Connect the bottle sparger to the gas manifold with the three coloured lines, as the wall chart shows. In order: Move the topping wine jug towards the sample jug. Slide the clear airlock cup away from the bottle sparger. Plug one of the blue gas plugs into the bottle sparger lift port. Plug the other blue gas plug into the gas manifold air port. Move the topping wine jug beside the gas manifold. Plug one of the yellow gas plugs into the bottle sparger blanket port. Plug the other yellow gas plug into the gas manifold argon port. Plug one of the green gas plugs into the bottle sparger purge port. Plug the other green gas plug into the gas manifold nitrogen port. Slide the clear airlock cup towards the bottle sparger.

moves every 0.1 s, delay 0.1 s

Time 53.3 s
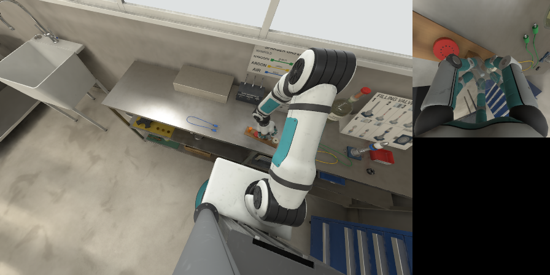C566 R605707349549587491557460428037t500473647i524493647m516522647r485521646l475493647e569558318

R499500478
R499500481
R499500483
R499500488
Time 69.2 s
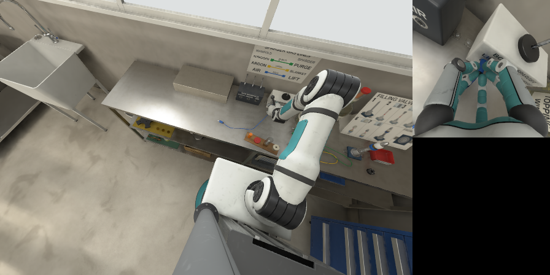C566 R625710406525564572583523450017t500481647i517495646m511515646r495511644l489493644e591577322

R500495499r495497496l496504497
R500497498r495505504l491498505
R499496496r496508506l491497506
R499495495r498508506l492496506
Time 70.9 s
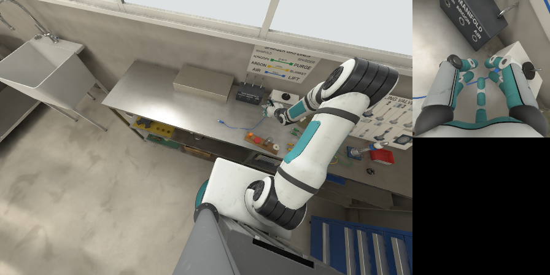C566 R605696396494566575597523488032t500476647i523492646m514519647r486518646l477492646e591561313

R452499482499481501500
R452501483499481500500
R452503484499481500500
R452505484499481500500
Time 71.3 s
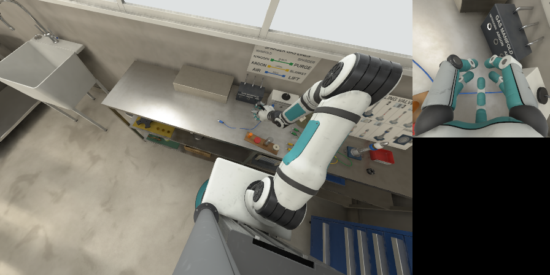C566 R585695388474567569596522515032t500476647i523492646m514519647r486518646l477492646e586558312

R452506484499481500500
R453508485499480500500
R453511487499479500500
R454514488499478500500
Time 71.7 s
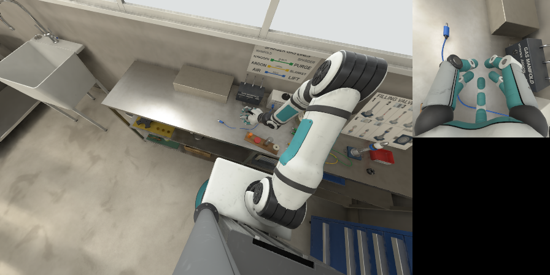C566 R564698381456569558589522541032t500476647i523492646m514519647r486518646l477492646e581558315

R459517490499478499500
R465518492499478499500
R474518496499481500500
R483517498499485500500
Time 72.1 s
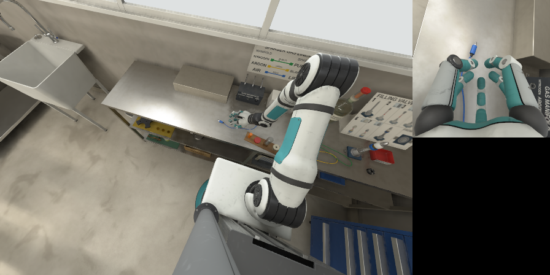C566 R546706377441570540571521567032t500476647i523492646m514519647r486518646l477492646e575564321

R492511499500492500500
hold
hold
hold
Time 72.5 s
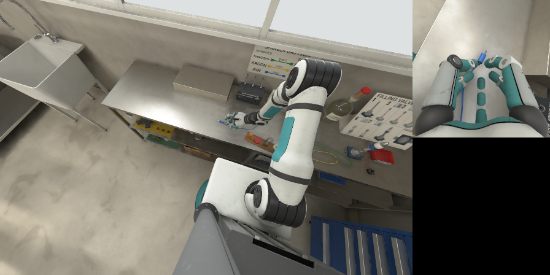C566 R541711376436571531561522576032t500476647i523492646m514519647r486519646l477492646e574570325

R497502501
R493506503500501500500
R489510505500502500500
R486512507500503500500
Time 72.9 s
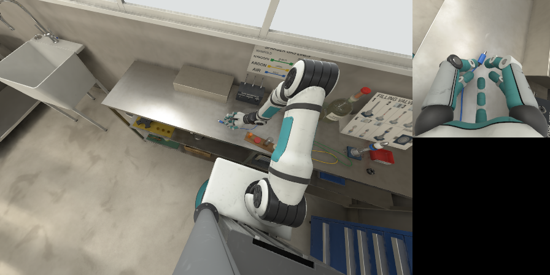C566 R539712377437571532562522575032t500476647i523492646m514519647r486519646l477492646e573571326

R487513507
R489512505
R493509503500501500500
R496505501t500502500i499501500m499499500r501499500l501501500
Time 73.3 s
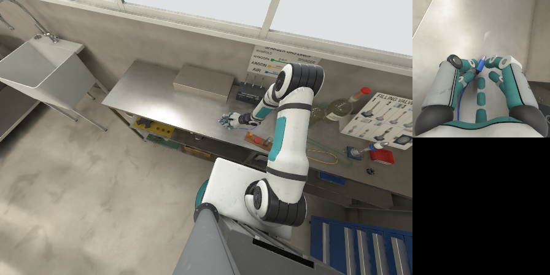C566 R534718380437571533564522574032t500476647i523492646m514519647r486519646l477492646e569576329

R499502500t500505500i496502500m497496500r503496500l504502500
R500501499t500505500i492503500
R500501499t500505500i495501500m497496500r503496500l504501500
Rt500505500i495501500m497496500r503496500l505501500
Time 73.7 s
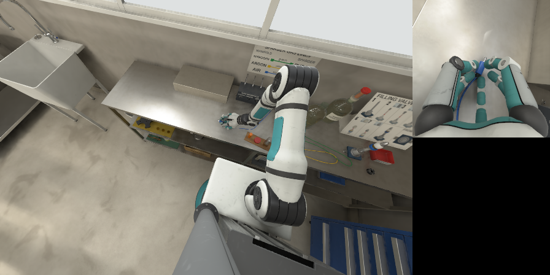C566 R533720380438571533564522573025t500480647i520494647m512517647r488516647l480494646e568578330

R500500499t500504500i496501500m497496500l504501500
R500500499t500501500i499500500m499499500r501499500l501500500
R500500499t500504498i494502497m496495497r504494497l506502497
Rt500505498i494502497m496494497r504493497l506503497
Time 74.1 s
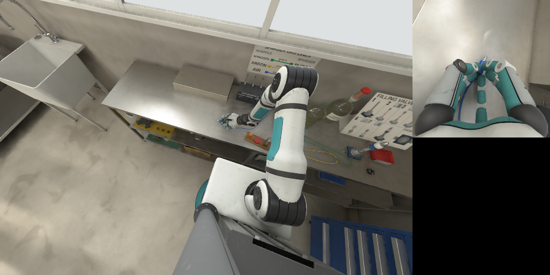C566 R532720380438571533564522573016t500485647i515495647m510513647r491513647l484494647e568578330

Ri494502497r503494497l506503497
Rt500502499m498497498
R501494499t500498502i503499502m501502502r498500501l500502502
R501488499r497501501
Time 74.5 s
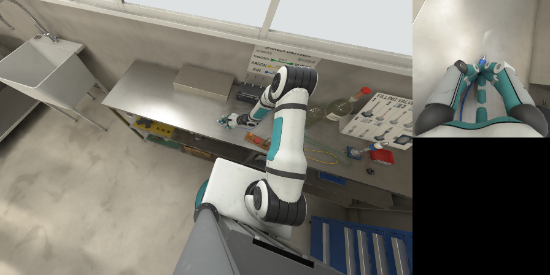C566 R532721381438571533564522573009t500488645i511496645m507509645r494511646l487494645e568579330

R501480499t500498501r497500501l500503501
R500476498
R500478499l501503499
R500484499
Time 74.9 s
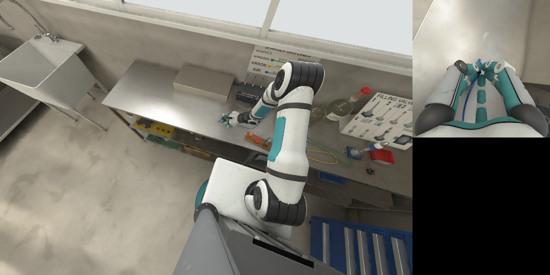C566 R532713380438571534565522573014t500486647i514495646m508512647r491513647l485495648e568572327

R501491499r499498499l502502498
hold
hold
Rr499497499
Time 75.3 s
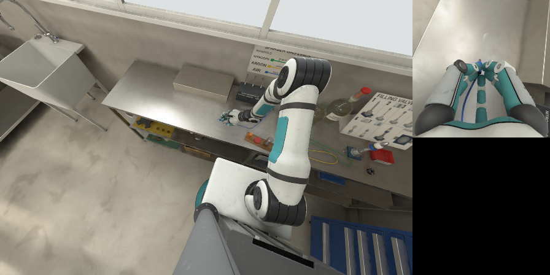C566 R532709380438571533564522573014t500486647i514495646m508512647r491513647l485495647e567569326

hold
R501497499501501500500l502502498
R505486501501503501500l503502498
R511474504501507501500r500497499
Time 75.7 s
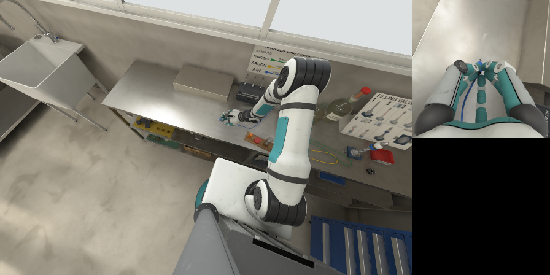C566 R532709380438571534565522573014t500486647i514495646m508512647r491513647l485495647e567569325

R523468508501512502500
R533469512502515503500
R540473516502516503500r500497499l502503499
R543477518502515502500
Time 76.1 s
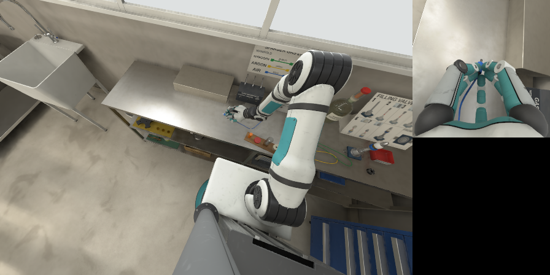C566 R541698385442568545575523562013t500486647i514495646m508512647r491512647l486495646e571560319

R545481518502514502500
R547484518503513502500
R548486518503513502500
R548488518502514501500r500496499l502503499
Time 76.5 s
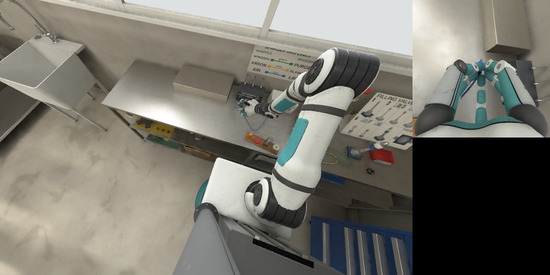C566 R560689394451565558585524546013t500486647i514495646m508512647r491512647l486495647e578557315

R548490518502515501500
R548492516503515501500
R546495514504516501500
R541498511504518501500l502504499
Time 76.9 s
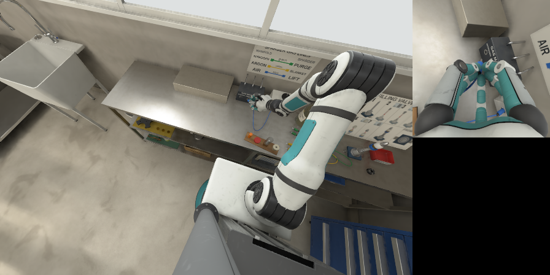C566 R581685402463562569593525528013t500486647i514495646m508512647r492512647l486495647e585558313

R531502505504519501500
R521506499504519501500
R510509494504518501500l503504498
R502512491504518500500
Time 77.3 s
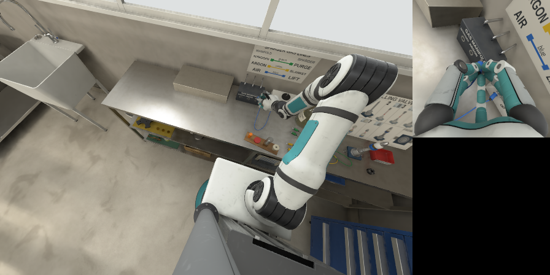C566 R595686406481557580597526504013t500486647i514495646m508512647r492512647l486495647e587560313

R495515489504519500500
R490518490503519500500
R489520493503519499500
R489522497504519499500
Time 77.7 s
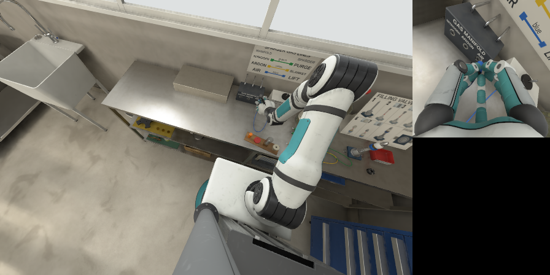C566 R595692403503553585594527480013t500486647i514495646m508512647r492512647l486495647e582563318

R491524504504519499500r499496498
R495524511504518499500
R499521515503513499500l503504497
R503516516502508499500
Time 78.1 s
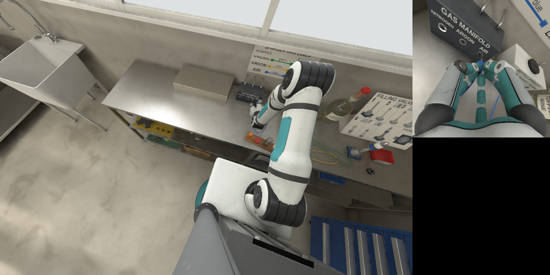C566 R592703404527548584586527457013t500486647i514495646m508512647r492512646l486495647e571574328

R504508510
hold
hold
R500499499l501503499
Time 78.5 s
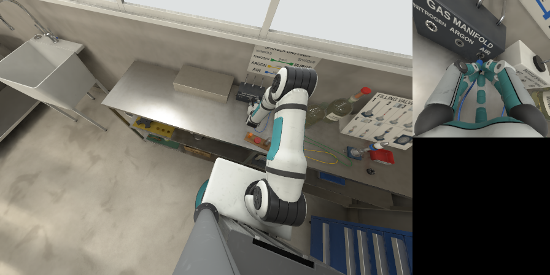C566 R592707409533547582583527451013t500486647i514495646m508512647r491512646l488496645e569580330

Rl500503500
hold
hold
hold
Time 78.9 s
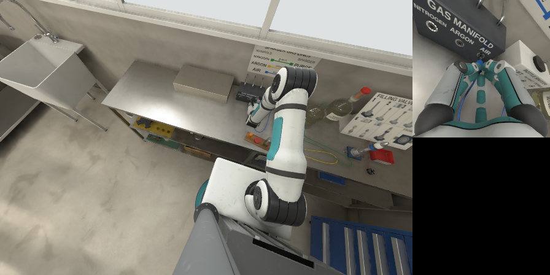C566 R592707409533547582583527451013t500486647i514495646m508512647r491512646l487496646e569580331

Rr501497499l500503500
hold
hold
hold
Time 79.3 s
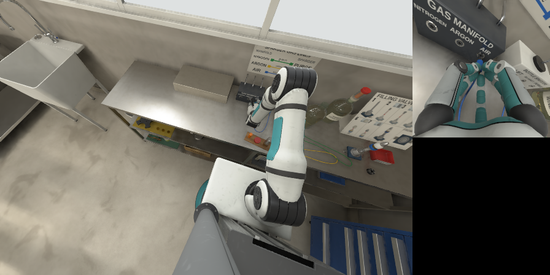C566 R592707409533547582583527451013t500486647i514495646m508512647r491511647l487496647e569580331

hold
Rr501497499
Rl500502499
hold
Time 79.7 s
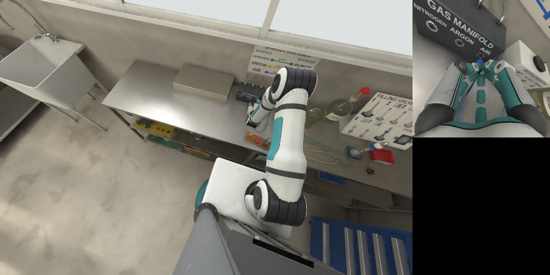C566 R592707409533547582583527451013t500486647i514495646m508512647r491511647l486496647e569580331

Rr501497499
hold
Rr501498499l501501500
hold
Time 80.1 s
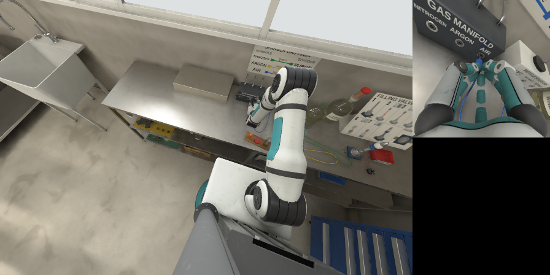C566 R592707409533547582583527451012t500486647i514495646m508512647r491511647l486496646e569580331

hold
hold
hold
Rr501499498
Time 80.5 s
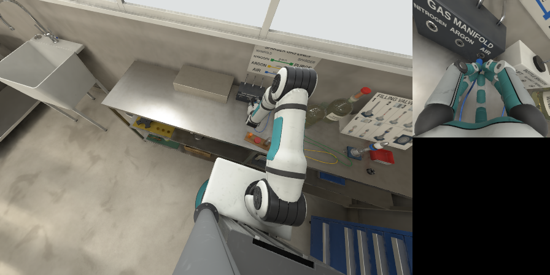C566 R592707409533547582583527451012t500486647i514495646m508512647r492511647l486496647e569580331

hold
Rl500500499
hold
Rr499500500
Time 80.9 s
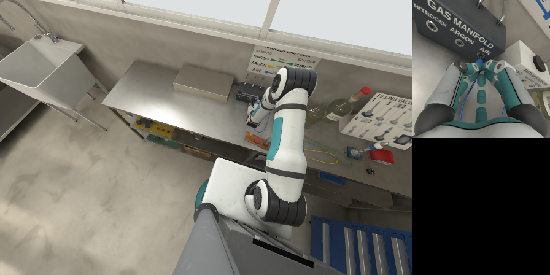C566 R592707409533547582583527451012t500486647i514495646m508512647r493511645l486496647e569580331

hold
Rr499500501
Rr500501501l500500501
Rr500501501
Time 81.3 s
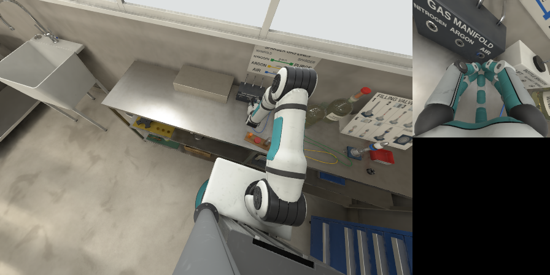C566 R592707409533547582583527451012t500486647i514495646m508512647r492511646l486496646e569580331

hold
hold
R500500500500503501500
R500503503499508501500
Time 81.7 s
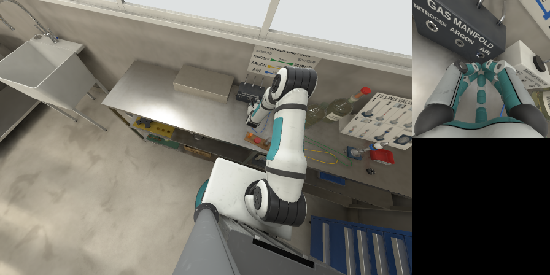C566 R592707409533547582583527451013t500486647i514495646m508512647r492512646l486496647e569580331

R500504504499508500500
R501502503
R502499502
R503498502
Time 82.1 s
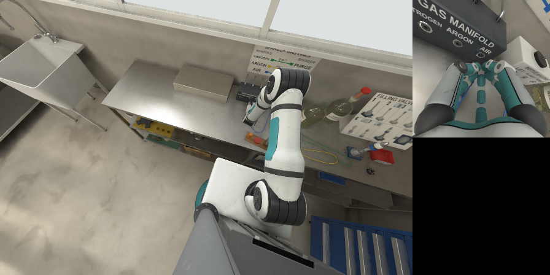C566 R593709410539548579578527444013t500486647i514495646m508512647r492512646l486496647e566582332

R502498502
R501498502
R501499501
R501499500
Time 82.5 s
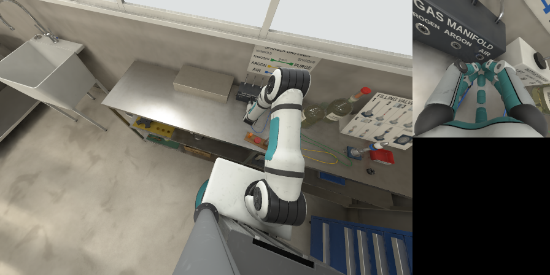C566 R593709412539547579578527444013t500486647i514495646m508512647r492512646l486496647e566582332

hold
hold
R500497498
R498488493499499501500t500496500i503499500m502503500r498503500l496498500
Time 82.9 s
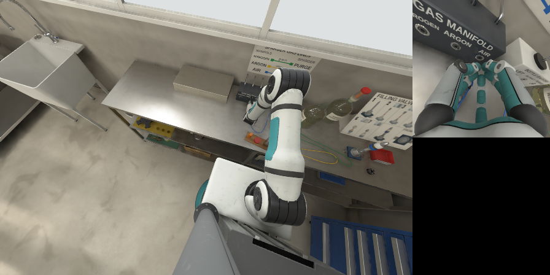C566 R593709412539548579578527444013t500486647i514495646m508512647r492512646l486496647e566582332

R496477487497498502500t500493500i507498500m504506500r496506500l493497500
R494469478494496503500t500491500i509497500m506507500r495507500l491497500
R491468471491495504500i507498500
R490474467490494505500
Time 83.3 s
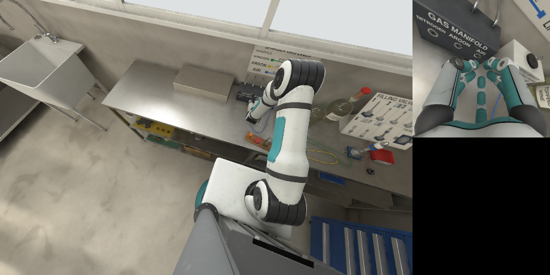C566 R591699405535554577580526446027t500478647i520493646m512517647r488517646l480493647e566571327

R491482466489494505500m501502500
R493491471489493505500r499501500
R495498478489493504500
R498501487493496503500
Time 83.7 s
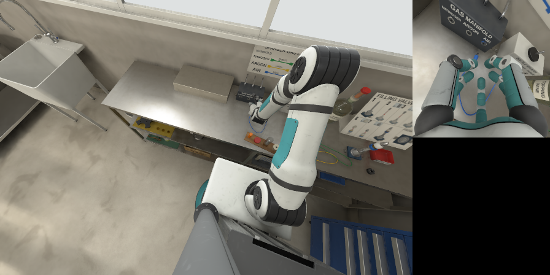C566 R587693393523567570583523450032t500476647i523493646m514519647r486519646l477493647e567556317

R500499495497499501500
hold
hold
R502496501
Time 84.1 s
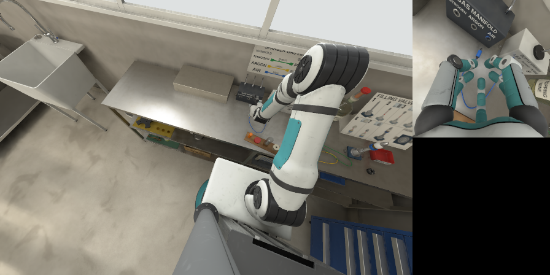C566 R586694391521571567584522451032t500476647i523493646m514519647r486520646l477493647e568553314

R503496504500501500500
R505510509500502500500
R507526514
R507533515
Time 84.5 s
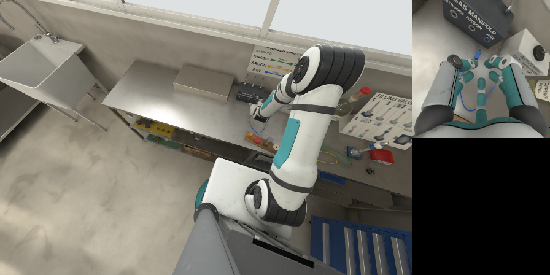C566 R588696394522571567583522449032t500476647i523493646m514519647r486520646l477493647e568555316

R506530513501501500500
R505525509
R504519506
R502510503
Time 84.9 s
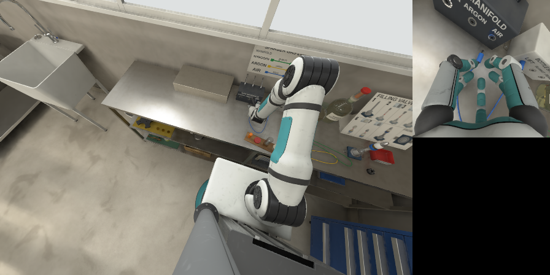C566 R590709399523571567583522448032t500476647i523493646m514519647r486520646l477493647e570567324

hold
hold
hold
hold
R502502502
